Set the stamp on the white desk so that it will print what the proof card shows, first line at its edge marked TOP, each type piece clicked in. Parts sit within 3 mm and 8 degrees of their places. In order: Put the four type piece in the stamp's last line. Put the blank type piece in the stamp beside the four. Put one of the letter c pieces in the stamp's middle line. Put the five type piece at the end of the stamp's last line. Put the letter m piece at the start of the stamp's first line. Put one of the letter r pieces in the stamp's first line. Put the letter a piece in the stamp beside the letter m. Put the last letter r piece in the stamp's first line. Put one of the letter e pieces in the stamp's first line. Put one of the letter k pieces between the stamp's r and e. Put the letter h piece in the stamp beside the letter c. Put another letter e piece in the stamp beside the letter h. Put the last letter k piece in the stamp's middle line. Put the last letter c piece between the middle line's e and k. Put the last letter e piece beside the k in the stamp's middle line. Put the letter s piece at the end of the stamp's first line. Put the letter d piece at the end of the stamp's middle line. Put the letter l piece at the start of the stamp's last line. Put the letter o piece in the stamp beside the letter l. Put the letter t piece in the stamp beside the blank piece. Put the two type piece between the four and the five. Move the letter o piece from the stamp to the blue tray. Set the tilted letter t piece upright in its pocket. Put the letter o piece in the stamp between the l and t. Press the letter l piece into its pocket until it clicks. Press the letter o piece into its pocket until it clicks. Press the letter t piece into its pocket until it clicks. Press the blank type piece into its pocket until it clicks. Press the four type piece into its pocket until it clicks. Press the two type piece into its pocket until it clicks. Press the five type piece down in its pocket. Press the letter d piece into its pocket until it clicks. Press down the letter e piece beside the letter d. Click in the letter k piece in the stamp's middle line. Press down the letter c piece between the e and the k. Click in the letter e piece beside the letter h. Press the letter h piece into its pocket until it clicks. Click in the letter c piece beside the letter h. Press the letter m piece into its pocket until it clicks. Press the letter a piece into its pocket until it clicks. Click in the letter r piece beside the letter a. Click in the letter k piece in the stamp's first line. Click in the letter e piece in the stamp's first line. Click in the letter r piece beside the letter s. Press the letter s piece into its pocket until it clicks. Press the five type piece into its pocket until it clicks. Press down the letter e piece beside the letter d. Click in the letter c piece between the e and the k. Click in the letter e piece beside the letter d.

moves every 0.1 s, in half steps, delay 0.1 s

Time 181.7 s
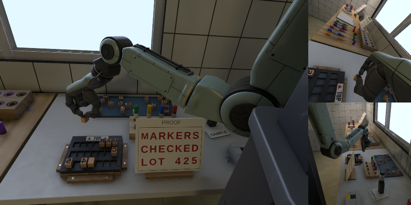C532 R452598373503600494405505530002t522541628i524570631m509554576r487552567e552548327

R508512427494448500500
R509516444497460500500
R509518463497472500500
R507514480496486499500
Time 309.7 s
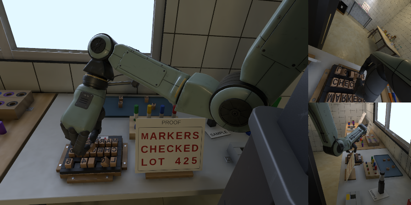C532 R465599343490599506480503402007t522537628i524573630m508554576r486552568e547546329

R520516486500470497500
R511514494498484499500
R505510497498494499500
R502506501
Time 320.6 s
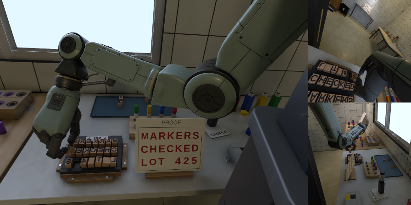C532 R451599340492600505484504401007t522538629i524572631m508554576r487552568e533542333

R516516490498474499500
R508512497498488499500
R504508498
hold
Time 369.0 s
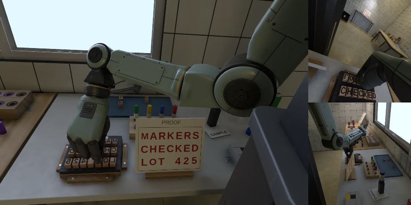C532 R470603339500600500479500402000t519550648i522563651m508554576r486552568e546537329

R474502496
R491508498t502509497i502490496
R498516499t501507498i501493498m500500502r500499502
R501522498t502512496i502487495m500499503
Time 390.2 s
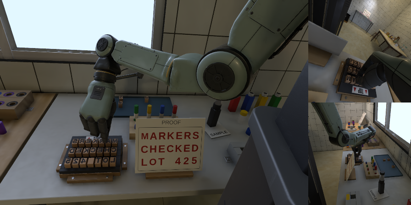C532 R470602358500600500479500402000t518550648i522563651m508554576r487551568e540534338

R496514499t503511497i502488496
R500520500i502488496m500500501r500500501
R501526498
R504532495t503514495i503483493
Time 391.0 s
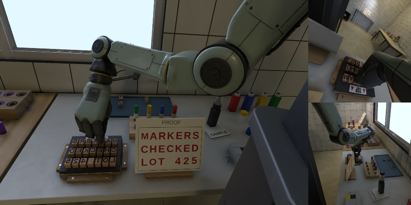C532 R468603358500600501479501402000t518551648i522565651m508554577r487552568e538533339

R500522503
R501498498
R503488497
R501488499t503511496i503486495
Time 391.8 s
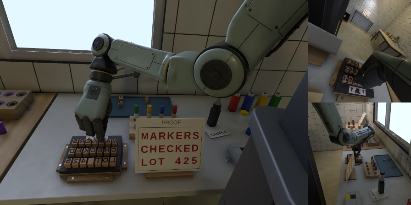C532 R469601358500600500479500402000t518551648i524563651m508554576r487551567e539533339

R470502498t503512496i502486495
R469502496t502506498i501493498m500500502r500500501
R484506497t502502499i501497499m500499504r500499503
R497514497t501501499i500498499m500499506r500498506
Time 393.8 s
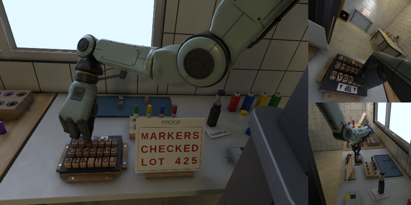C532 R458603357500600500479500402000t518549649i522562650m508553581r487550572e530530342

R504532495t503514495i503482493m500500499r500500499
R503536497m500500496r500500497
R501536498
R502536501m500500496r500501497
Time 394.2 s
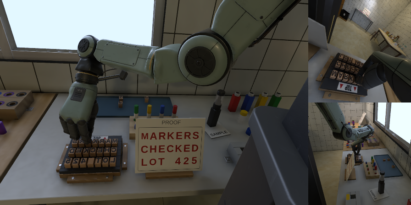C532 R458603357500600501479501402000t518551648i522565651m508552583r487549574e530529342

R502536504m500500496r500501497
R502522501
R501498498m500501498r500501497
R491488495
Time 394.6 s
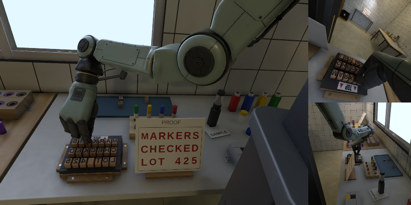C532 R458603357500600501479501402000t519552648i522566651m508552578r487550570e530529342

R473488495i503485495m500502499r500501498
R471496493m500501499
R486504498t503512496i502486495
R497514500t502505499i500493498m500499501r500500501
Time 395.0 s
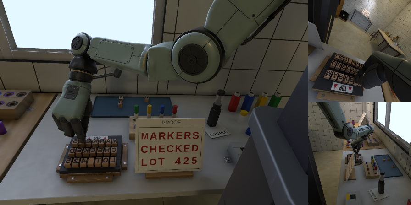C532 R454602356500600500479500402000t518551648i524563651m508554576r487551568e527528343

R500522500m500499504r500499504
R501526498t501503499i499497499m500499507r500498506
R503532497t501504499i500496499m500499507r500498506
R503536497t501505499i500494498r500499504
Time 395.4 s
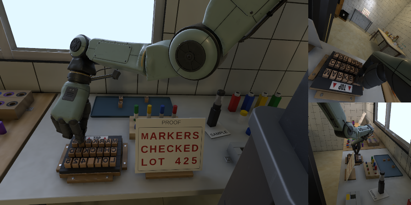C532 R453603356500600501479501402000t518550648i523563651m508553580r487550572e526527344

R503536500t502508498i501490497m500500501r500500501
R502536501t502511496i502486495m500500497r500501497
R502536504t502509497m500500496
R502522501t502510497m500500496r500501497
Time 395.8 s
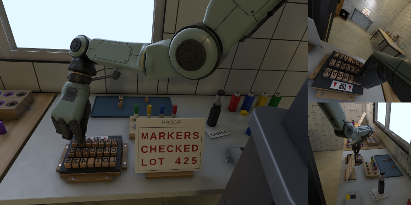C532 R453603357500600501479501402000t519552648i522565651m508552584r487549575e525527344

R501498496t502510497i504480493m500500496r500501497
R501486496r500501497
Rt502509497i501487496m500501498r500501497
Rt501502500i498497499m500501501r500499501
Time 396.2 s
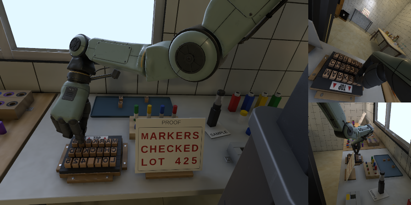C532 R453602356500600500479501402000t519551649i525562651m508552578r487551570e526528343

Rt501503499m500500505r500498505
R500498500t501506498i500493498m500499506
Ri500493498r500499504
Rt502508498i501491497m500500501r500500501
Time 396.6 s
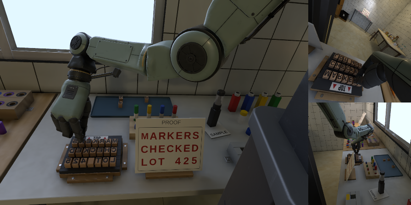C532 R454601356500600500479500402000t518550649i523563651m508552582r487549573e527528343

Rm500501499r500500499
R493500499t502501500i501499500
R473502497t501500499i500501500m500500502r500500502
R466504496i500501500m500499504r500499504
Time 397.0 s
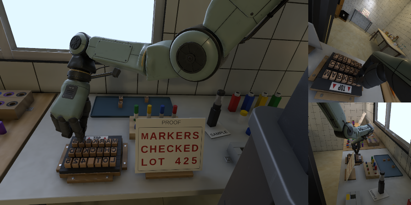C532 R453601356500600500479500402000t518549649i523562650m508553583r487549573e526527343

R481508497t501502499i500499500m500500505r500499504
R497514497t501504499m500500503
R501518498t501505498i500498499m500500501
R504524498t502507498i501494498m500500498r500501498
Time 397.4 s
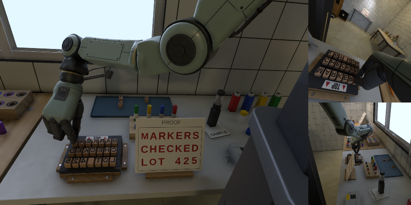C532 R448603356500600500479500402000t518547649i523563651m508553588r487548577e522525345

R503532497t502512497i502489497m500500496r500501497
R503536497t503514496i503482494r500500497
R504536498m500500496r500500497
R504536501t501510497i500490496m500500496r500500497
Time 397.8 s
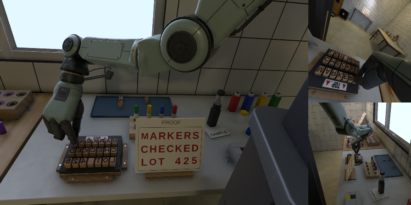C532 R448603356500600501479501402000t519550648i524563651m508553584r487549575e521524345

R504536501t500507498i499492497m500500496r500501497
R503524503t501510497i500489496m500501497
R500502500t503513496i502486495m500501497r500501498
R500488497r500501497
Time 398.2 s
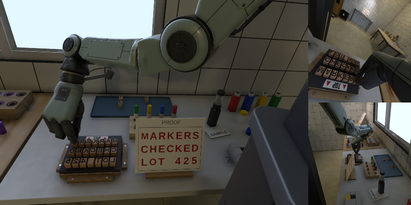C532 R449603356500600501479500402000t517550648i522563651m508553579r487550571e521524345

R500488497m500500498
Rr500501498
hold
Rm500501499
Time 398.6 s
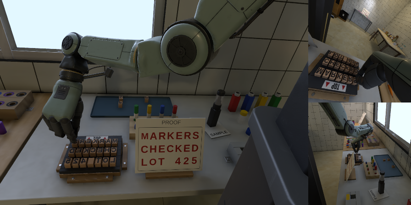C532 R448602355500600500479500402000t518551648i523563651m508553577r487551568e522525344

R496496502
R489488504
R485482502t503510497i502488496m500500499r500501499
R485484502t502502499i501496498
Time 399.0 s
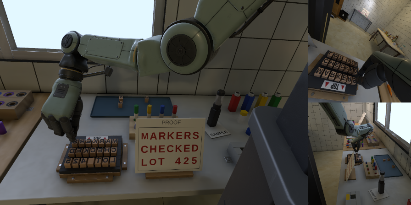C532 R447600356500600500479500402000t518551648i523563651m508554576r487551568e521525345

R490488502i501496499m500499502r500499502
Rm500499504r500498504
Rm500499505r500498504
R500500500t501503499r500499503
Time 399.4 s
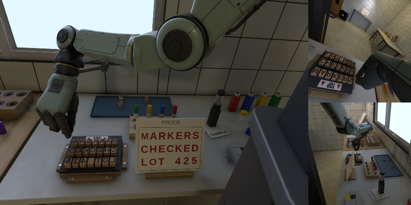C532 R445598356500600500479500402000t518550648i523564651m508553577r487551569e520524345

R500500500t501503499m500500502
Rt501503499i500497499m500500502r500500501
Rr500500501
Rt501503499
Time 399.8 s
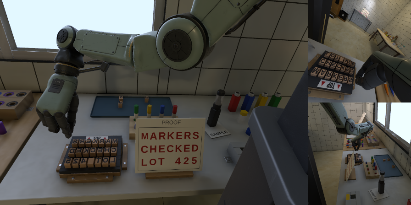C532 R445598356500600500479500402000t518549648i523563651m508553581r487550572e519523346

Rt501503499
hold
hold
Ri501499500
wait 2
R503502487
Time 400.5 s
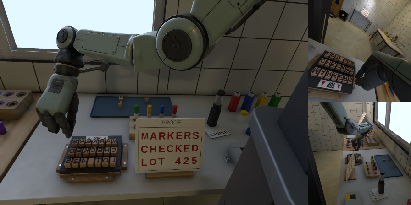C532 R445598356500600500479500402000t518548648i524563651m508553582r487550573e519523346

R509504468
R516512442
R519520424
R519518427t501502499
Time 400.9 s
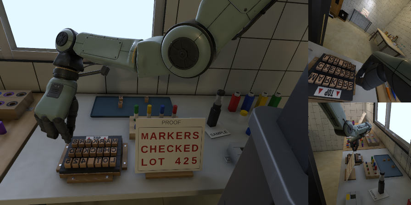C532 R447599349500600500479500402000t518548648i524563651m508553582r487550573e523527341

R515510444
R509508468
R504510490
R500516500
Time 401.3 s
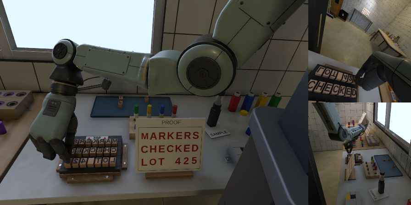C532 R450602337500600501479501402000t518548648i524563651m508553582r487550573e529531334

R500522500
R501528498t501506498i501492497
R503534497t501510497i501485494m500500499r500500499
R501538498t501512496i501483493m500500497r500501497
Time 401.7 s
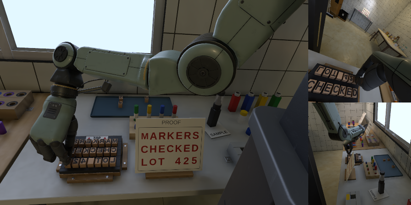C532 R450603337500600501479501402000t519549647i524564651m508553582r487550573e529530335

R502538501t501513497m500500496
R500538506t502513497r500501497
R499536507i502482493m500501497r500501497
R500520503t502511497i502482493
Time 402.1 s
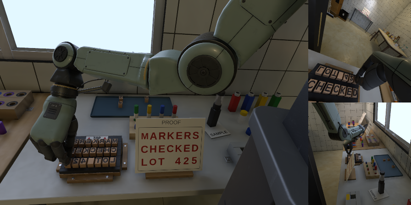C532 R450603337500600501479501402000t518550647i523565651m508553579r487551570e528530335

R500496500t502511497i502480493
R507488517
R518490546t503512496i501485494m500500499
R524494548t502505499i499494498m500500501r500500501
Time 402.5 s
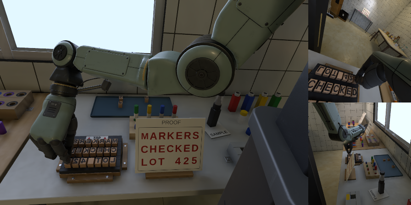C532 R450602339500600501479501402000t518550648i524562650m508554576r487552567e529531335

R518498537t502511497i500489496m500499503r500499503
R506504521t503512496i502486495m500499502r500499502
R499508507t503508498i502490497
R500516500
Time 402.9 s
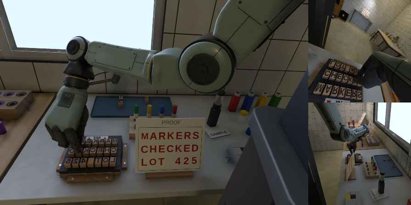C532 R454602347500600500479500402000t517551648i522563651m508553578r487551569e530531338

R503522497t502504499i500494498m500501499r500501499
R504528495t502501499i500497499m500500503r500499502
R504536495t502500500i500499500m500499506r500498505
R503540497t503504499i501495499m500499507r500498507
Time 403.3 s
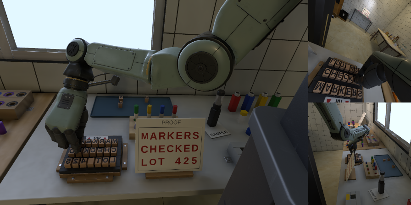C532 R454603347499600501479500402000t517550648i522563650m508554579r487551570e529530338

R503540500t503510497i501489496m500500502r500500503
R503540503t503511497i502487496m500500497r500501497
R505538504t502507498i501491497r500500497
R504520501t503512496i503482493m500500497r500501497
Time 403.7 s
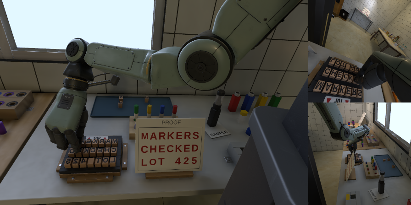C532 R454603347499600501479501402000t518551648i522563650m508553583r487550574e529530339

R503496497i503481493m500501497r500501497
R503488497m500501497r500501497
R503490497m500501497r500501497
Rt503511497i501487496
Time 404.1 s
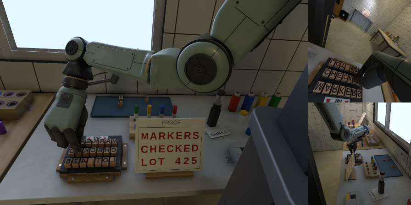C532 R454602347500600500479500402000t517551648i523562651m508553579r487551570e530531338

Rt503510497i501489496
Rt503505499i500495498m500500501r500500501
Rt502501500i499500500m500499505r500498505
R516500503t502501500m500499508r500498507
